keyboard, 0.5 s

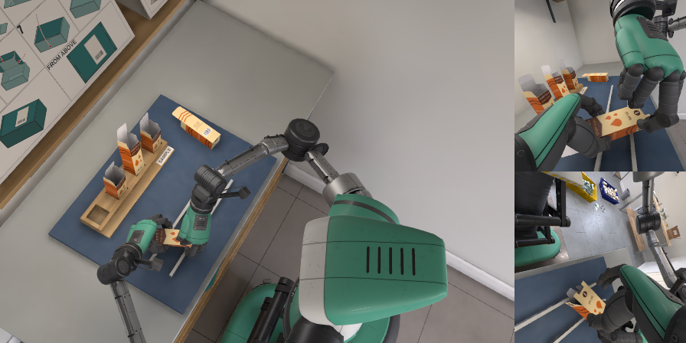R 38 1357 481, -27 95 16, 6 18 -98, 56, tips 15 11 125, 24 82 126, 7 82 125, -10 40 66, -22 39 60. L -30 1393 487, 51 84 20, 0 23 -97, 37, tips 15 -22 124, 23 -74 125, 6 -74 125, -11 -43 56, -22 -41 51. Base. Camera 2336, 14 88 45, 99 -16 0

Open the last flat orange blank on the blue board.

R> a5 r32 s14 k9 e6 j2 x25 thumb 0 13 0 index 0 -13 0 middle 0 -14 0 L> x15
